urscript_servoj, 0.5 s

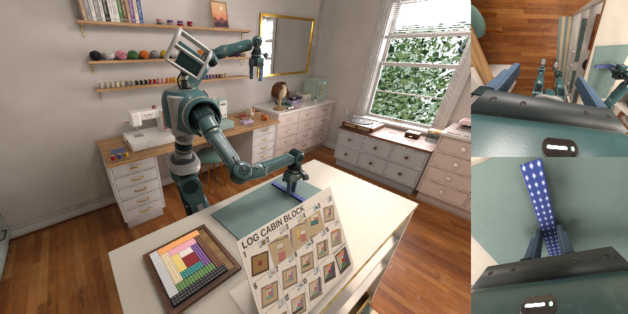R joints 19 46 -12 84 -132 96 80, 439 -441 883, 0 0 -100, -97 -24 0, 29. L joints 141 6 -132 48 -33 104 -151, 513 117 1385, 0 0 -100, 0 -100 0, 110. Torso joints 498. Base. Camera -212 -1173 1555, 37 81 -45, 91 -41 0
servoj([0.3320, 0.8039, -0.2169, 1.4694, -2.3085, 1.6781, 1.4001]) # right
rq_move(188) # right
servoj([2.4545, 0.1064, -2.3119, 0.8340, -0.5705, 1.8163, -2.6334]) # left
rq_move(0) # left
set_torso([0.498])
set_base([0.000, 0.000, 0.0000])

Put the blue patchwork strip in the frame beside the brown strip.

servoj([0.2093, 0.9043, -0.1112, 1.6239, -2.2186, 1.7257, 1.4363]) # right
rq_move(202) # right
servoj([2.4561, 0.1070, -2.3116, 0.8365, -0.5702, 1.8156, -2.6322]) # left
